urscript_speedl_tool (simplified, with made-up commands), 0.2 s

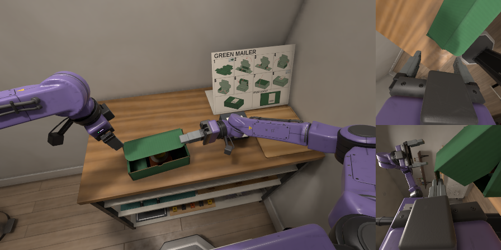R -16 521 342, -95 0 -31, -6 99 16, 2. L -238 449 313, 5 98 19, 64 12 -76, 84. Base. Head -12 52. Camera 1478, 0 79 62, 100 0 0

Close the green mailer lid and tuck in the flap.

right: speedl(in_tool([-0.007, 0.057, 0.000, 0.00, 0.00, -1.18]), a=5)
right: rq_move(254)
left: speedl(in_tool([0.234, 0.082, 0.049, -0.30, -0.32, 0.85]), a=5)
left: rq_move(17)
set_base([0.000, 0.000, 0.00])
set_head([0.00, 0.00])
